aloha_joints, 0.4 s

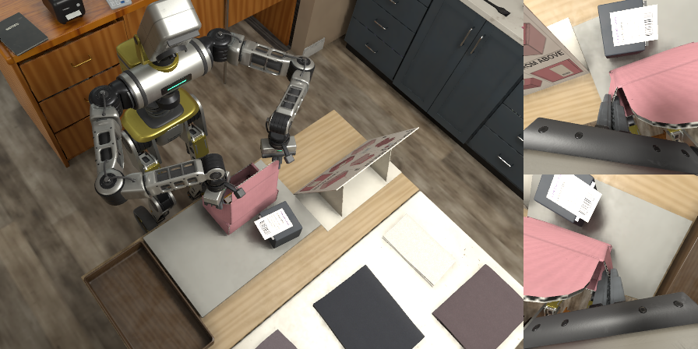R joints 88 31 -79 96 -97 95 31, 480 -103 207, 13 3 -99, 54 -84 5, 2. L joints 87 37 -77 99 -97 96 28, 479 142 207, 13 -3 -99, -53 -85 -5, 2. Torso joints 467. Base. Camera 995 -516 1546, -33 38 -86, 64 76 9
[1.512, 0.645, -1.351, 1.721, -1.689, 1.675, 0.492, 0.02, 1.536, 0.535, -1.383, 1.674, -1.688, 1.664, 0.548, 0.02, 0.467, 0.000, 0.000, 0.000]

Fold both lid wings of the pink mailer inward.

[1.496, 0.646, -1.349, 1.816, -1.752, 1.665, 0.864, 0.04, 1.522, 0.536, -1.385, 1.763, -1.750, 1.656, 0.921, 0.04, 0.467, 0.000, 0.000, 0.000]
